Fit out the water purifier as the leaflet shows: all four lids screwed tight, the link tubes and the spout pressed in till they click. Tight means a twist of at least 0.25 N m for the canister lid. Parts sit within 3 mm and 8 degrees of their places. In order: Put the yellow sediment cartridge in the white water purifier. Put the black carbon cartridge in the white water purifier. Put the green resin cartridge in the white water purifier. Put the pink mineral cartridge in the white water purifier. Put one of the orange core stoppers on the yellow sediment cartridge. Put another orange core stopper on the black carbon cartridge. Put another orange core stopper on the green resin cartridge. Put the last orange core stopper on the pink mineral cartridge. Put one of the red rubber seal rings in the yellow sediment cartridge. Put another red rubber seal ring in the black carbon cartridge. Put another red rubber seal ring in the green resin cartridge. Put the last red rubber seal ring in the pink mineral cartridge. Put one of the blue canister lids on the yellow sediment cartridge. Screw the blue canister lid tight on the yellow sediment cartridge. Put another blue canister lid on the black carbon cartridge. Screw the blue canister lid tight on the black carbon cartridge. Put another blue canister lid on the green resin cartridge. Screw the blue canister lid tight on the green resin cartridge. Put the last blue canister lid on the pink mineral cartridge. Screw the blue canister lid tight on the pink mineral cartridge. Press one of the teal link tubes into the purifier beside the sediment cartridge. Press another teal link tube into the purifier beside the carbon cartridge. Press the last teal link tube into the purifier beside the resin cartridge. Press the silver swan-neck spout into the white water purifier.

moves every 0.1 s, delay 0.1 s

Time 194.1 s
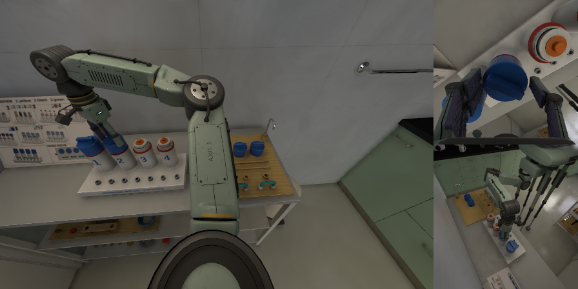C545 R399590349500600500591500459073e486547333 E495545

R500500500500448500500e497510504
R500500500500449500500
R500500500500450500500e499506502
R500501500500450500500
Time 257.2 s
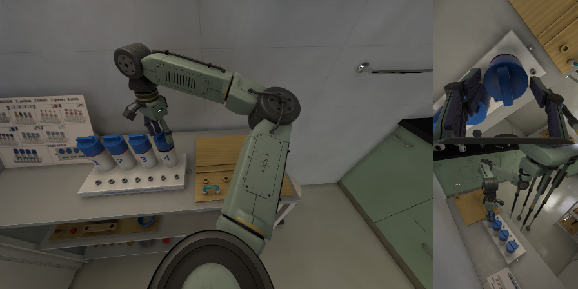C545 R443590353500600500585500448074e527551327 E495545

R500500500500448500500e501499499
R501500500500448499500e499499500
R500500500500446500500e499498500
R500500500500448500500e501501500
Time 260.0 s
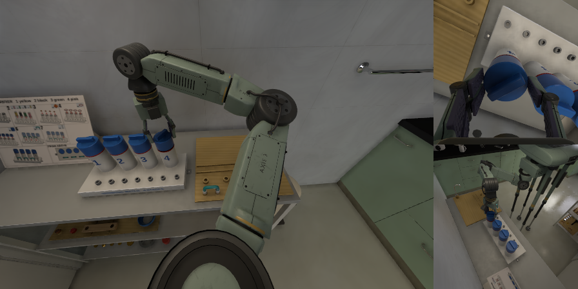C545 R443590353500600500413501451066e527552328 E495545

R499501500500500500490
hold
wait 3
R499501500500523500500e502492496
R499501500500545500500
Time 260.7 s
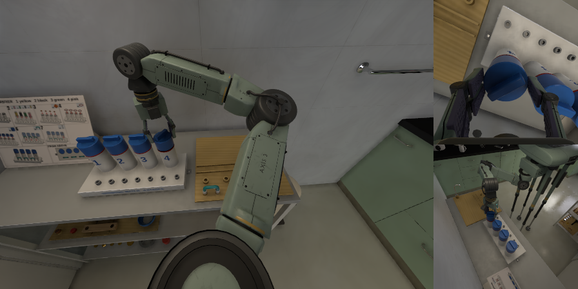C545 R443590353501600500413501451065e527552328 E495545

R499501500500553500500e502483492
R499501500500552500500
R499501500500551500500
R499501500501553500500e501494497
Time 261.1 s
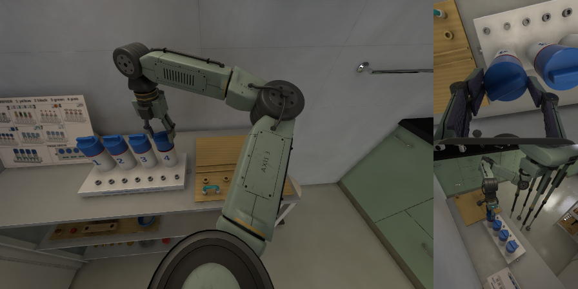C545 R443590353500600500402501522065e527545325 E495545

R499501500501553500500
R499501500500552500500e501501500
R499501500500552501500
R499501500500551501500e501503501
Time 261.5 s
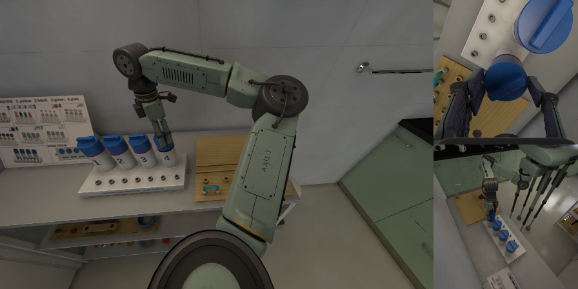C545 R443590353501600500449500586065e527544324 E495545

R499501500500553500500e501502501
R500501500501553500500e501503501
R500501500501552500500
R500501500501553500500e501502500
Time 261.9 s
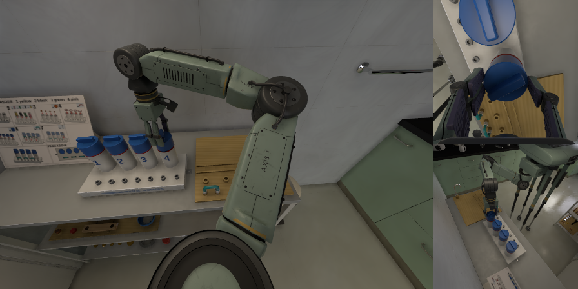C545 R443590353500600500516500599065e527544324 E495545

R499501500501554500500
R499501500501552500500e501500500
R499501500501552500500
R500501500501553500500e500501501
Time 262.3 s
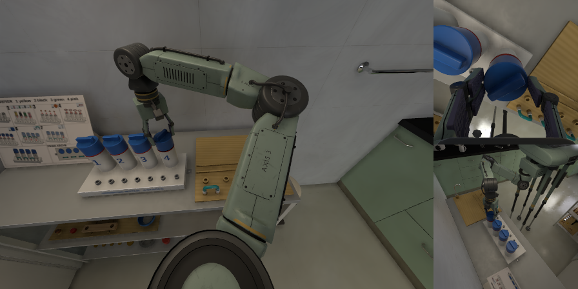C545 R443590353500600499582500557065e528544324 E495545

R500501499501552499500
R499501500500552499500e499502501
R499501499500552499500
R499501500500553499500e499503502
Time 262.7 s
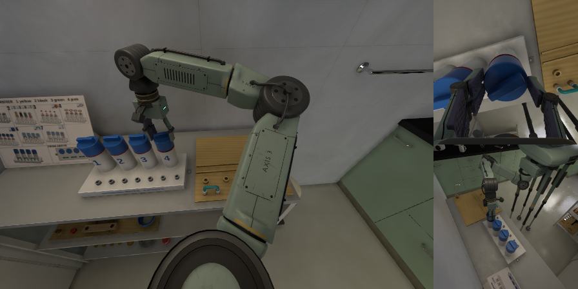C545 R443590353500600500596500471065e528544324 E495545

R499501500500553500500
R499501500500553500500e499493497
R499501500500552500500e499498499
R499501500500548500500
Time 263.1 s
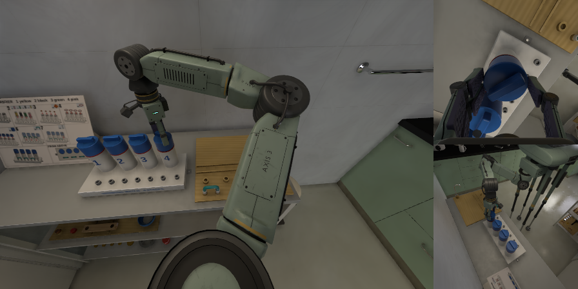C545 R443590353500600500544500410065e528543323 E495545

R499501500500530500500
R499501500500511500500
hold
R499501500500500500500
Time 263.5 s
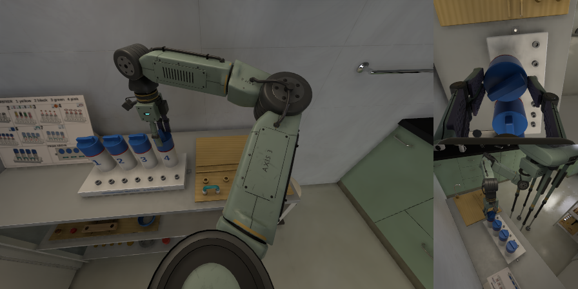C545 R443590353500600500499500400065e528541323 E495545

hold
R499501500500500500514
R499501500500500500508
hold
hold
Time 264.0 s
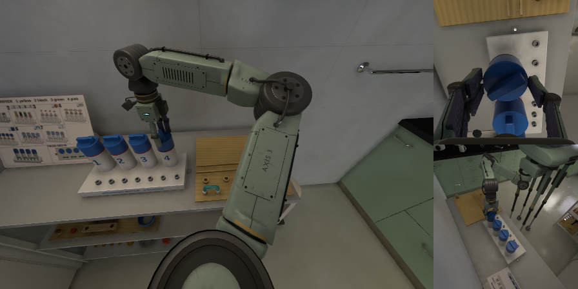C545 R443591353500600500498500400073e528541323 E495545

R501499500500496500500
R500500500500478500500
R500500500500459500500
R500500500500451500500e499517509
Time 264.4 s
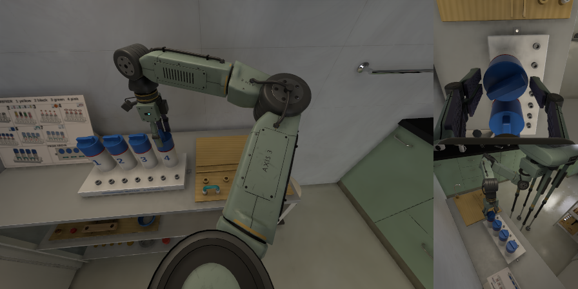C545 R443590353500600500513500401073e528543324 E495545

R500500500500449500500
R500500500500450499500
R500501500500449499500e496515507
R500500500500449500500e498504502
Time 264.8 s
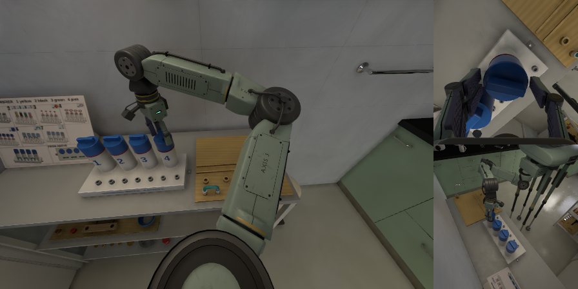C545 R443591353500600500578500437073e527551327 E495545

R500500500500450500500e501499499
R500500500500450500500e499499500
R500500500500449500500e500497499
R500500500500449500500e499502501
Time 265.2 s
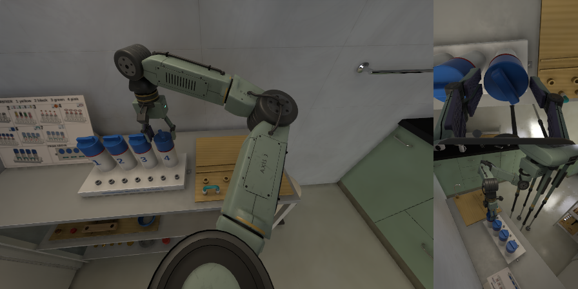C545 R443591353500600500599500511073e527552328 E495545

R500500500500449499500e499501501
R500501500500450500500e499499500
R500500500500449500500e500501500
R500500500500449500500e500498499
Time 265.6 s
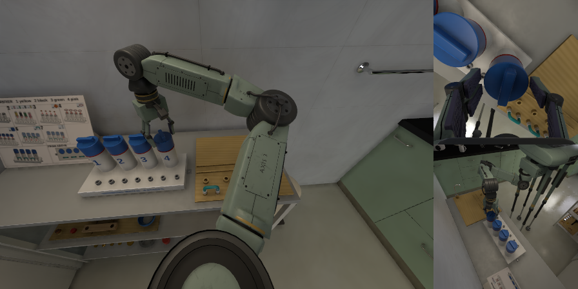C545 R443591353500600500563500577073e527552328 E495545

R500500500500449500500e499501501
R500500500500449500500e500500500
R500500500500450500500e500499500
R500500500500449500500e499501501
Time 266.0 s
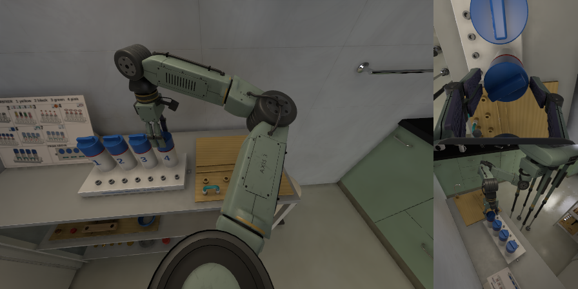C545 R443591353500600500501500600073e527553328 E495545

R500500500500449500500e500498499
R500500500500449500500e500501500
R500500500500450500500e500497499
R500500500500450500500e500499500
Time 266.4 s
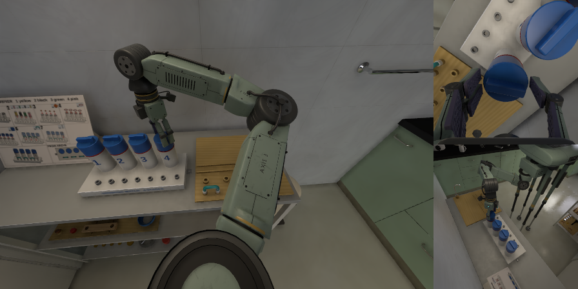C545 R443590353500600500430500571073e527553328 E495545

R500500500500449500500e500503501
R500500500500449500500e501499499
R500500500500450500500e500501500
R500500500500449500500e500497499
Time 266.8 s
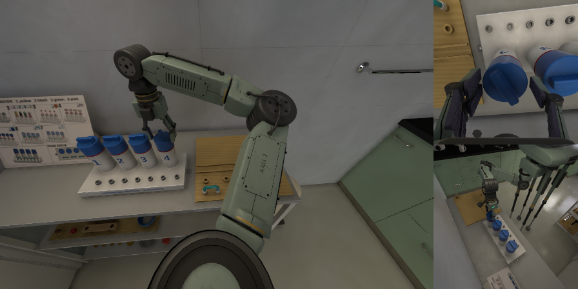C545 R443591353500600500400500492073e527552328 E495545

R500500500500453500500e501498499
R500500500500471500500
R500500500500490500500
hold
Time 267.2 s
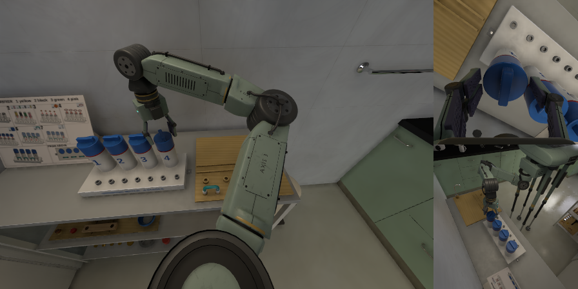C545 R443591353500600500424500434073e527553328 E495545

R500500500500501500460
R500500500500501500460
R500500500500500500460
R500500500500500500460
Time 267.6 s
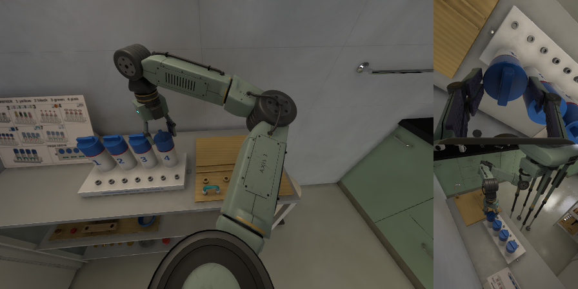C545 R443591353500600500425500433067e527553328 E495545

R500500500500500500490
R500500500500500500490
R500500500500500500490
hold
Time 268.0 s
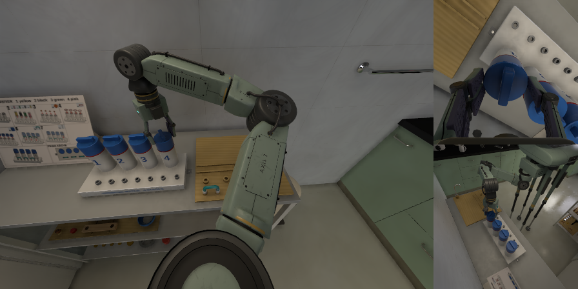C545 R443590353500600500425500433065e527553328 E495545

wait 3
R499500500500523500500e501492497
R499500500500546500500e502484493
R499500500500554500500e502480491
R500500500500554500500
